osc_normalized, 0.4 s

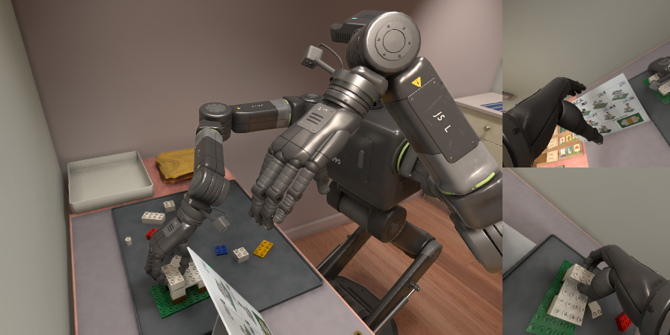R 630 0 75, 2 1 -100, 100 -4 2, 25, tips 13 25 124, 23 65 124, 6 66 124, -10 43 56, -22 42 51. L 523 259 398, 0 0 -100, -100 0 0, 96, tips 15 12 123, 21 -106 124, 4 -106 125, -13 -107 122, -28 -104 102. Base. Camera 782 546 656, -48 -73 -48, -84 54 2

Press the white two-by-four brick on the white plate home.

[-0.006, 0.002, -0.052, 0.000, 0.000, 0.000, 0.78, 0.000, 0.000, 0.000, 0.000, 0.000, 0.000, 0.000, 0.000, 0.000, 0.000, 0.000, 0.000, 0.000, 0.000, 0.000, -0.004, 0.000, 0.002, 0.000, 0.000, 0.000, -1.00, 0.000, 0.000, 0.000, 0.000, 0.000, 0.000, 0.000, 0.000, 0.000, 0.000, 0.000, 0.000, 0.000, 0.000, 0.000, 0.000, 0.000, 0.000]
